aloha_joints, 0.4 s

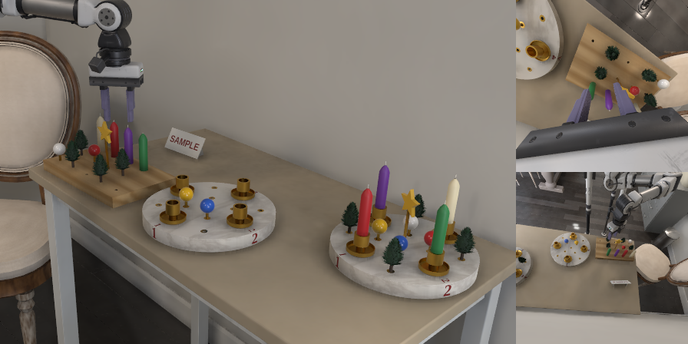R joints -60 108 83 123 71 85 82, 633 -32 173, 1 -2 -100, -58 82 -2, 42. Torso joints 612. Base. Camera -251 -1058 575, 76 54 -37, 59 -80 5
[-1.052, 1.892, 1.444, 2.146, 1.235, 1.481, 1.424, 0.38, 0.612, 0.000, 0.000, 0.000]

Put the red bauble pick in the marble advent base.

[-1.247, 1.874, 1.467, 2.091, 1.259, 1.497, 1.412, 0.38, 0.612, 0.000, 0.000, 0.000]
